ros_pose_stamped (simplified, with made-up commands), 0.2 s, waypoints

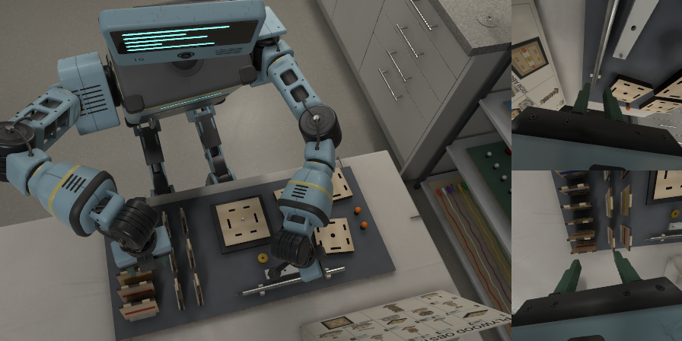R 577 -228 258, 1 -1 -100, 1 100 -1, 60. L 670 184 99, 7 49 -87, -99 15 1, 24. Base. Camera 984 -207 1250, -47 25 -84, 38 92 7
right_pose: {position: {x: 0.5774, y: -0.2280, z: 0.2577}, orientation: {x: 0.003, y: 1.000, z: -0.003, w: 0.004}}
right_gripper: {position: 0.0602}
left_pose: {position: {x: 0.6698, y: 0.1840, z: 0.0986}, orientation: {x: -0.629, y: 0.733, z: 0.173, w: 0.192}}
left_gripper: {position: 0.0244}
base: {forward: 0.0000, left: 0.0000, turn_left: 0.000}

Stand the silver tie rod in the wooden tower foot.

right_pose: {position: {x: 0.5774, y: -0.2282, z: 0.2574}, orientation: {x: 0.002, y: 1.000, z: -0.003, w: 0.004}}
left_pose: {position: {x: 0.6742, y: 0.1880, z: 0.0676}, orientation: {x: -0.637, y: 0.725, z: 0.172, w: 0.198}}
base: {forward: 0.0000, left: -0.0002, turn_left: 0.000}
